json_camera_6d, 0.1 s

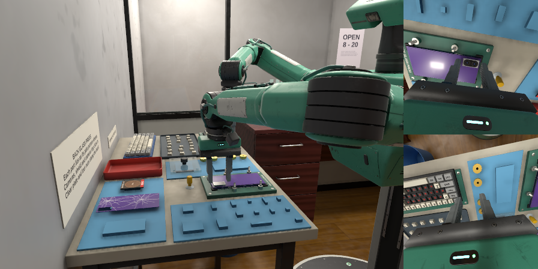R 107 -22 1026, 1 96 27, 15 26 -95, 36. L 50 121 788, 3 95 30, -99 7 -12, 41. Base. Camera 377, -1 -96 -27
{"right": {"position": [0.107, -0.022, 1.026], "rotation": [0.988, -0.054, 0.142, 0.152, 0.264, -0.952], "gripper": 0.036}, "left": {"position": [0.050, 0.121, 0.788], "rotation": [0.140, 0.297, -0.944, -0.990, 0.068, -0.125], "gripper": 0.041}, "base": [0.000, 0.000, 0.000]}

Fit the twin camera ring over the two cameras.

{"right": {"position": [0.107, -0.022, 1.026], "rotation": [0.988, -0.054, 0.142, 0.152, 0.265, -0.952], "gripper": 0.036}, "left": {"position": [0.050, 0.124, 0.789], "rotation": [0.139, 0.297, -0.945, -0.990, 0.067, -0.125], "gripper": 0.041}, "base": [0.000, 0.000, 0.000]}
